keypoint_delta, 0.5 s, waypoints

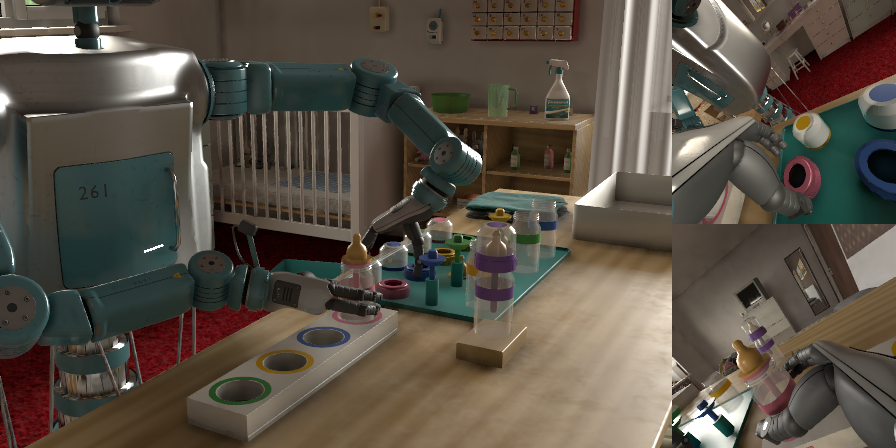R 24 417 1168, 75 26 61, 63 1 -78, 72, tips 15 3 124, 21 90 125, 4 90 125. L 94 442 1357, 0 100 0, 100 0 -1, 72, tips 15 -3 125, 21 -90 125, 4 -90 126. Base. Camera 1291, 0 25 97, 100 1 0

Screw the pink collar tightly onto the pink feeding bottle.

R500500500513500485488500515t500511500i500490500m500490500 L500526500t500500500i500500500m500500500 B500500500
